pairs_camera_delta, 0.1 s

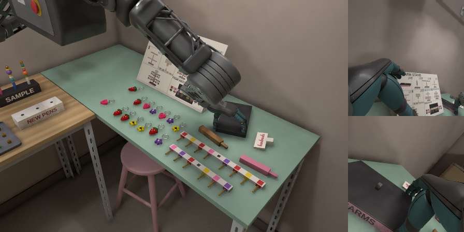R 221 40 1089, 25 81 53, 92 -4 -38, 96, tips 16 -14 122, 21 99 125, 4 99 125, -12 100 122. L -361 -415 1212, 71 70 -6, -69 68 -26, 96, tips 15 12 123, 21 -106 124, 4 -106 125, -13 -107 122. Base. Camera 724, 0 -79 -61

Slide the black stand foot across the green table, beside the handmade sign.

R: position x=+27 y=+5 z=-8 rotation rx=+0.0 ry=-2.5 rz=-2.5 grip=-7 thumb thumb_x=-1 thumb_y=+10 thumb_z=+3 index index_x=+0 index_y=+0 index_z=+0 middle middle_x=+0 middle_y=+0 middle_z=+0 ring ring_x=+0 ring_y=+0 ring_z=+0 | L: position x=+1 y=+0 z=+0 | base forward=+0 left=+0 turn_left=+0.0
